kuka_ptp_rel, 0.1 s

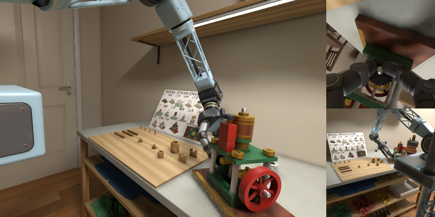R joints -7 58 -14 89 -18 73 33, 627 -147 880, -60 -45 -67, 78 -52 -35, 8, tips 0 -19 176, 30 99 174, 0 12 177, -30 95 176. Torso joints 547. Camera 132 -349 1096, 73 66 -15, 68 -74 5

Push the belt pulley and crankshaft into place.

PTP_REL {A1 -0.01, A2 -0.01, A3 0.03, A4 0.00, A5 -0.05, A6 0.05, A7 -0.14}
GRIP(0.0)
